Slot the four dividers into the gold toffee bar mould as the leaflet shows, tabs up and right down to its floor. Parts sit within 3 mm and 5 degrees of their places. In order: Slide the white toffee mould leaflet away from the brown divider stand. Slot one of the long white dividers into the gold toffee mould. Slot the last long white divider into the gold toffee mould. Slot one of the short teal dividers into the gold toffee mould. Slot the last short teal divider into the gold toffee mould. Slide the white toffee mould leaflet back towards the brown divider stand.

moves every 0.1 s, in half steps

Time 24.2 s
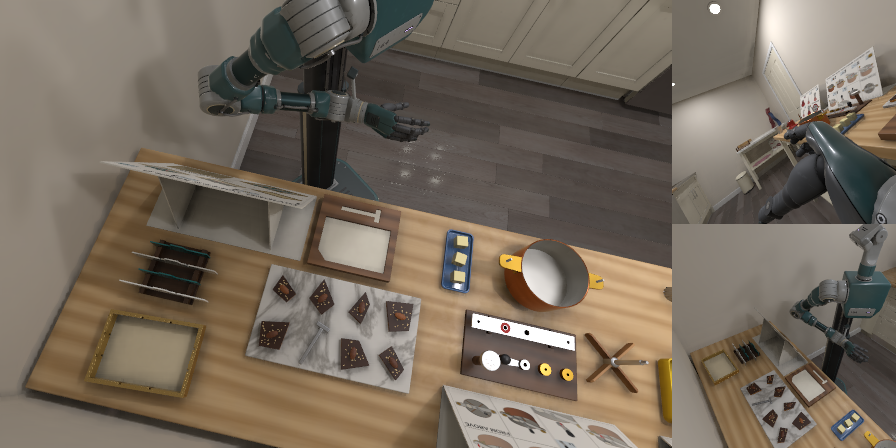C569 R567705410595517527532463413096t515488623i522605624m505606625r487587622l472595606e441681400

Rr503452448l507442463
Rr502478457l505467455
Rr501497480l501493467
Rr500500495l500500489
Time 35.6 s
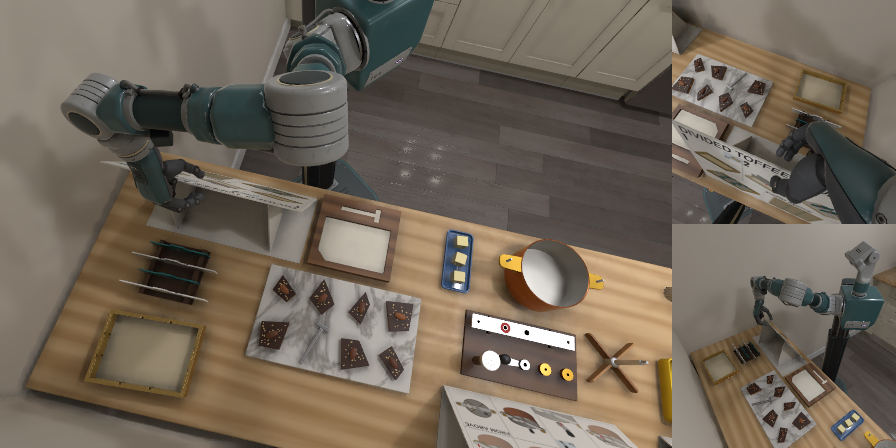C569 R440665329544581538480551416026t515527624i523567625m506568625r490540566l479539560e498592319

R503526519t501507498i500496499m500497499r500500499
R503516513t501513496i500493498m500494498r500500497l501500498
Rt500498500i500501500m500500501r500501500l501500500
Rr500500501
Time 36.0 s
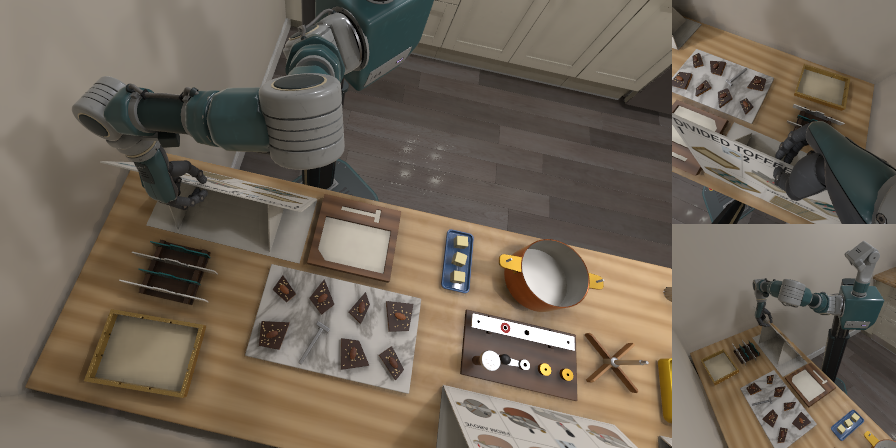C569 R441669332544581539480551416010t516537622i523562624m506563624r490540564l479539558e497593319

hold
Rt499499501i500499500m500498500l500500501
Rt500503501i500496501m500494500
Rt500505500i500496500
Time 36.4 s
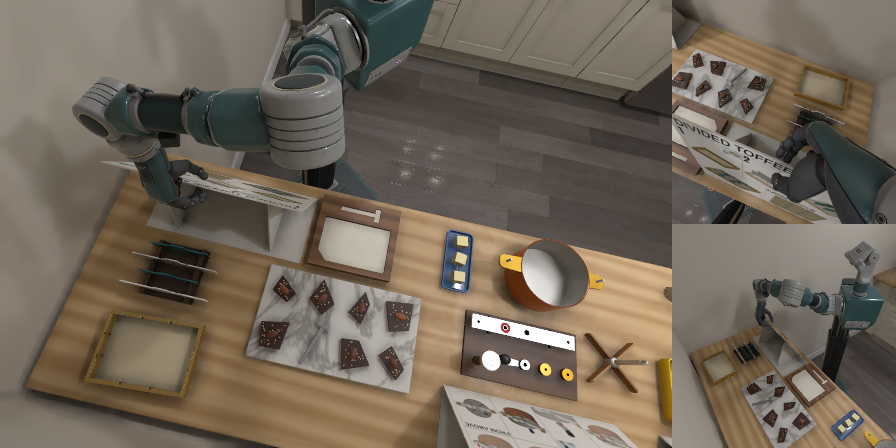C569 R441669332544581539480551416019t515530624i523564625m506564625r490540566l479539560e497593319

Rt500505500i500495500m500495500
Rt500505500i500494500m500494500
hold
Rt500504500i500494500m500494500
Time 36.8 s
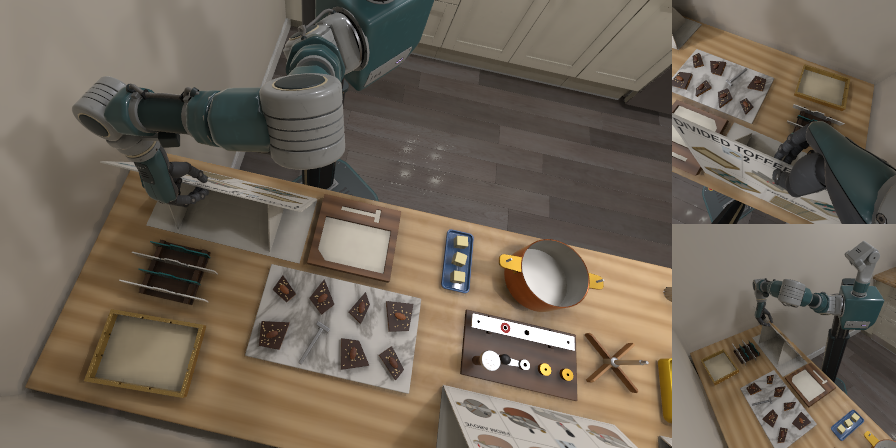C569 R441669332544581539480551416007t515535624i524558626m506557626r490540566l479539560e497593319

Rt500504500i500494500m500499500
Rt500504500i500494499m500500499
Rt500504500i500495499
R501500507t500504499m500497499
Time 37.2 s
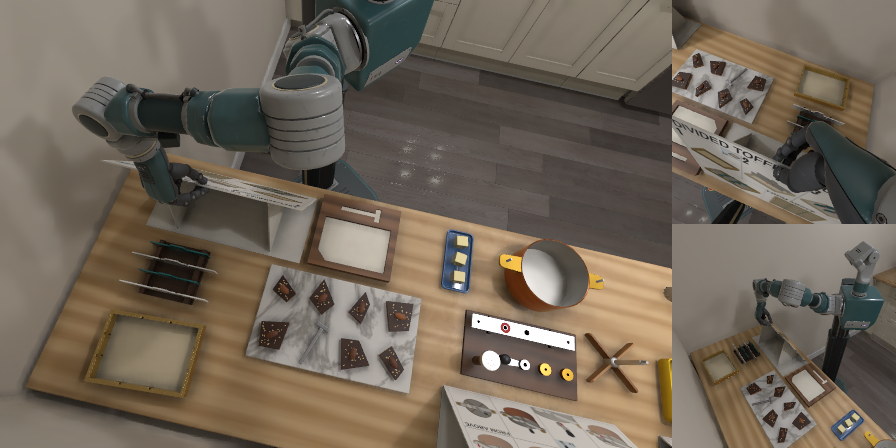C569 R441669331544581539480551416001t515539625i524554626m506556625r490540566l479539560e497593319

R503496519t501513495i498492497m500492497r500500498l500500498
R506492535t502522490i496487495m499488495r500500497
R510492552t503524488i496486493m499488494l501500497
R513498565t503524489i496486494r500500497
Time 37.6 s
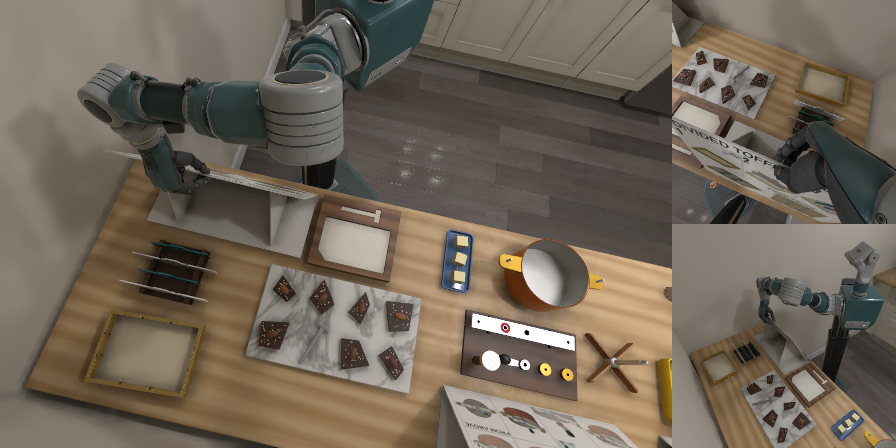C569 R442668339544581538480550416000t515540624i524552625m505553625r490540563l479539557e496592320

R514502569r500500497l501501498
R513502568500500500500l500500498
R511502556r500500497l500500498
R508504543
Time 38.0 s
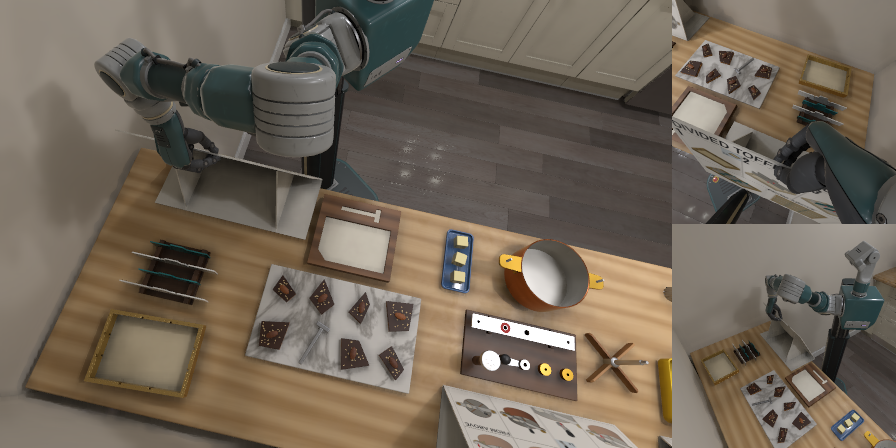C569 R445668350544581538479550416000t515540624i523552626m506553624r490540560l479540555e494590321

R505504525r500501497l500501498
R502502512
hold
Rr500501498l500501498
Rt502519492i498490496m500492496r500501499
Rt501507498i500497499m500497499r499500500l501500500
Rt500499500i500501500m500501500r500499501l500499501
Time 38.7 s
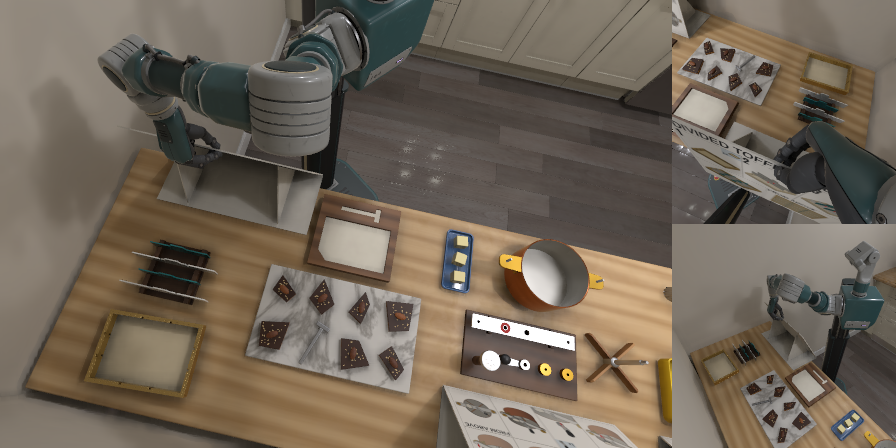C569 R445669352544581538480551416000t515540624i523552626m506553625r490541557l478541552e492590321

Rt500499500i500501500
Rt500499500i499502500m500502500l500500501
Rt500498500i499502500m500502500
Rt500495500i500507500m500506500r500500501l500500501
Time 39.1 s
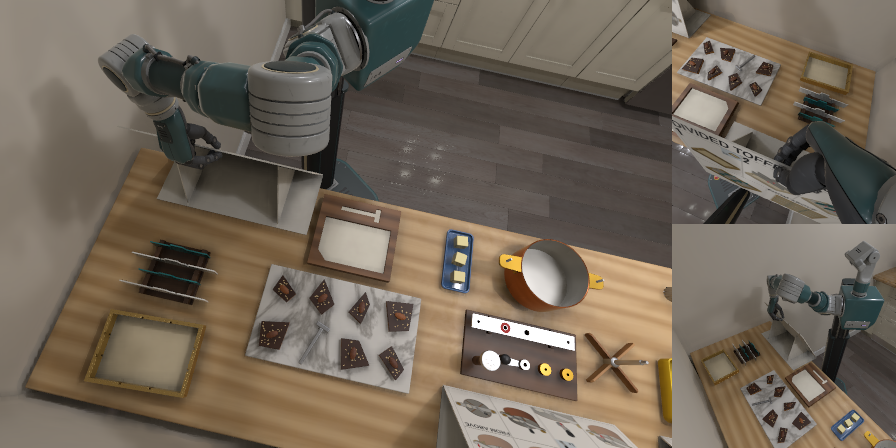C569 R445669352544581538480551416003t515537624i523555626m506555625r490540558l478541553e492590321

Rm500506500r500500502l500500503
Rr500501505l500500503
Ri501501500r500500504l500500503
R501496502
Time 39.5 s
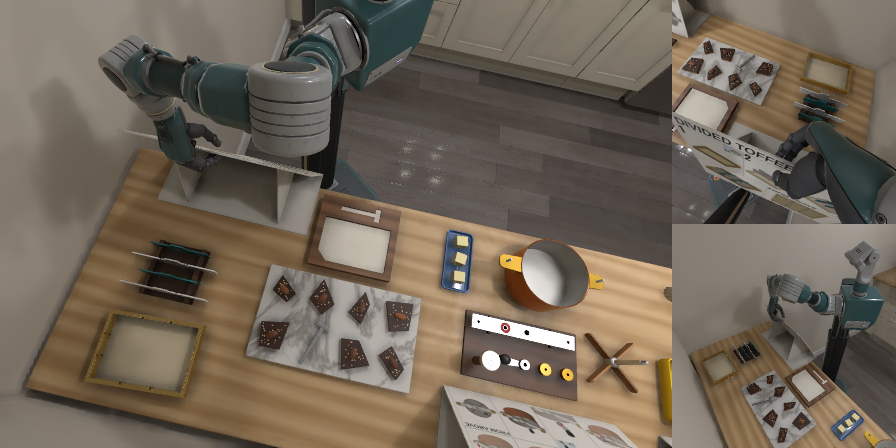C569 R445669352544581538480551416013t515533624i523561626m506561625r490541562l478541556e492590321

R499482493r500500502l500500502
R496466483r500500502
R492454472497498503500r500500503l501499503
R487452463495498510500
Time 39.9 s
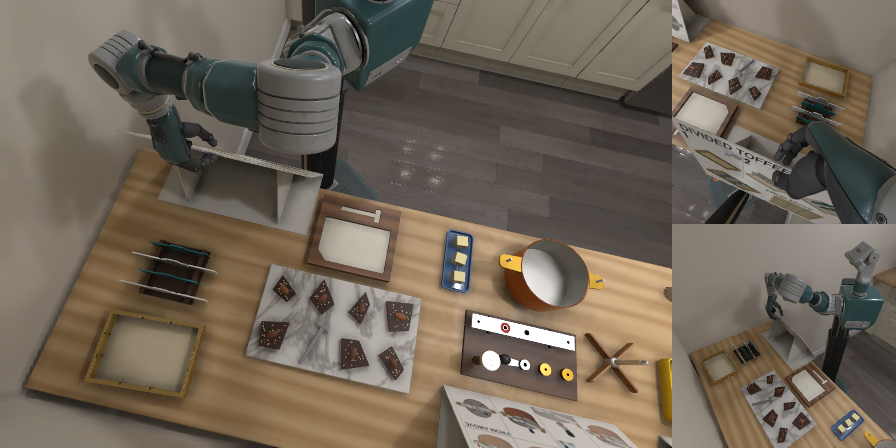C569 R444663349543582538480550416013t515533624i524561626m506562625r490540564l478540558e496589322

R481468459490496519500
R477488457486494530500
R472504458484492534500
R474508460484492537500
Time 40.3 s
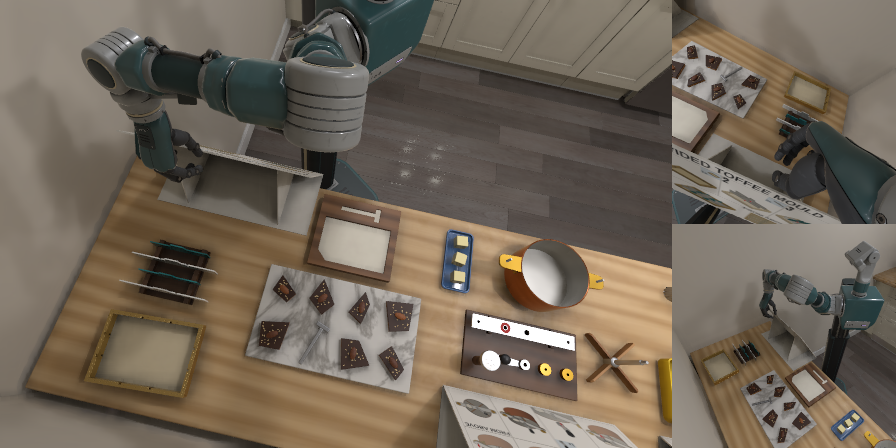C569 R439660339526591533475539411013t515533624i524561626m506562625r491540566l479539560e503589322

R472512461483492535500
R473512462483490535500
R472518461483490535500
R471524459484492537500
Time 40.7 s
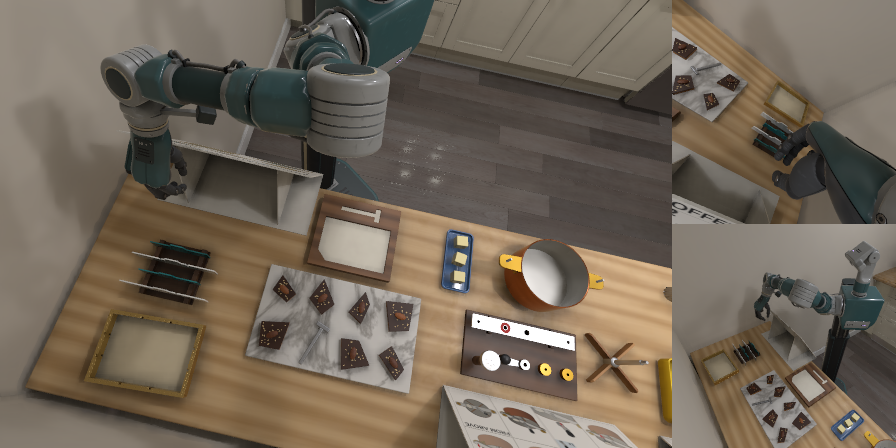C569 R432663330500597523474522406013t515533624i524561626m506561625r491540566l479539560e510591321

R470532455483492538500
R468544453481492537500
R464562452484492534500
R461578451485494531500
